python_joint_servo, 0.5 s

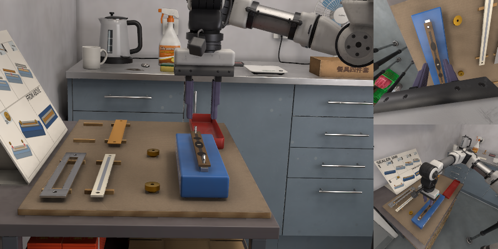R joints 7 101 -83 110 -77 92 -4, 537 349 144, 0 0 -100, 95 31 0, 36. Torso joints 650. Base. Camera 316 1295 349, 25 -94 -23, -96 -26 4
arm.servo_j([0.120, 1.768, -1.451, 1.926, -1.340, 1.613, -0.066])
arm.gripper.move(0.036)
torso.move(0.650)
base.move(0.000, 0.000, 0.000)

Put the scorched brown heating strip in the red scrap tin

arm.servo_j([0.189, 1.699, -1.547, 2.003, -1.440, 1.539, -0.076])
